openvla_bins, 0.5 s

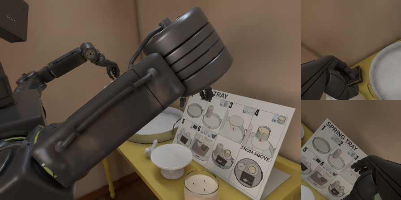R 145 2 669, 10 94 32, 86 -24 46, 81, tips 13 -10 103, 18 89 104, 3 90 105, -11 90 102, -24 88 86. L -194 -123 1086, 18 88 44, -61 45 -65, 16, tips 13 -28 102, 18 -55 104, 3 -59 104, -10 -61 102, -23 -63 92. Base. Camera 517, -10 -94 -32

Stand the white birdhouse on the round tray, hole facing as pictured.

128 128 128 128 128 128 255 128 128 128 128 128 128 128 128 128 128 128 128 128 128 128 100 117 213 137 98 107 95 128 136 130 128 123 129 128 126 129 128 128 128 128 128 128 128 128 128
